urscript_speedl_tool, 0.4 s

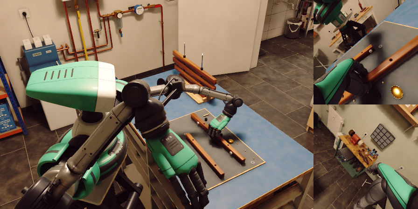R 30 503 404, 0 100 0, 70 0 -72, 96, tips 15 -12 123, 21 106 124, 4 106 125, -13 107 122, -28 104 102. L 264 1055 1168, 1 100 1, 89 -1 45, 17, tips 16 -29 124, 20 -61 125, 4 -61 126, -13 -61 121, -28 -59 109. Base. Camera 1096, -3 58 81, 100 5 0

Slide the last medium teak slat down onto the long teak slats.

speedl(in_tool([0.000, 0.000, 0.000, 0.00, 0.00, 0.00]), a=5) # right
rq_move(0) # right
set_thumb([0.000, 0.000, 0.000]) # right
set_index([0.000, 0.000, 0.000]) # right
set_middle([0.000, 0.000, 0.000]) # right
set_ring([0.000, 0.000, 0.000]) # right
set_little([0.000, 0.000, 0.000]) # right
speedl(in_tool([-0.002, -0.093, -0.114, 0.02, 0.00, -0.02]), a=5) # left
rq_move(249) # left
set_thumb([0.000, 0.000, 0.000]) # left
set_index([0.000, 0.000, 0.000]) # left
set_middle([0.000, 0.000, 0.000]) # left
set_ring([0.000, 0.000, 0.000]) # left
set_little([0.000, 0.000, 0.000]) # left
set_base([0.000, 0.000, 0.000])
